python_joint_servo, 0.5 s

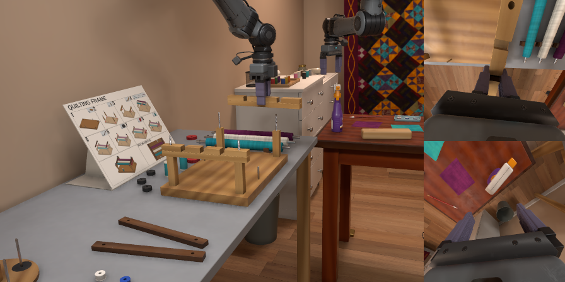R joints -1 0 28 95 4 -94 -31, 380 -429 1036, 0 0 -100, 0 100 0, 94. L joints -23 66 -52 129 -24 -59 -62, 82 264 1026, 0 0 -100, 37 -93 0, 24. Torso joints 747. Base. Camera -933 1165 1262, 80 -54 -26, -57 -82 -6
right.servo_j([-0.019, -0.008, 0.482, 1.663, 0.062, -1.643, -0.545])
right.gripper.move(0.094)
left.servo_j([-0.405, 1.154, -0.902, 2.246, -0.416, -1.026, -1.086])
left.gripper.move(0.024)
torso.move(0.747)
base.move(0.000, 0.000, 0.000)

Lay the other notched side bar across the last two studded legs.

right.servo_j([-0.019, -0.009, 0.483, 1.662, 0.062, -1.643, -0.546])
left.servo_j([-0.247, 1.020, -0.736, 2.101, -0.882, -0.939, -0.722])
left.gripper.move(0.000)
